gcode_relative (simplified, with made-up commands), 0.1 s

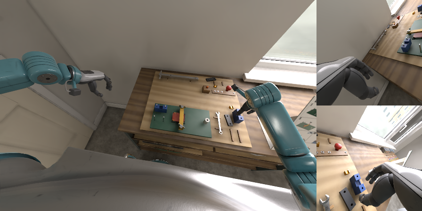R 455 -373 119, 0 0 -100, 44 -90 0, 41, tips 15 19 124, 24 75 125, 6 75 125. L 411 321 199, 0 0 -100, -94 34 0, 33, tips 15 -23 124, 23 -70 126, 7 -71 126. Base. Camera 129 12 589, 53 9 -85, 17 -99 0

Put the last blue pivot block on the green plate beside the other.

T1 G91 G1 X2.8 Y-3.0 Z-3.6 A0.1 B0.0 C-3.8 S41.1
T2 G91 G1 X0.0 Y0.0 Z0.0 A0.0 B0.0 C0.0 S33.1
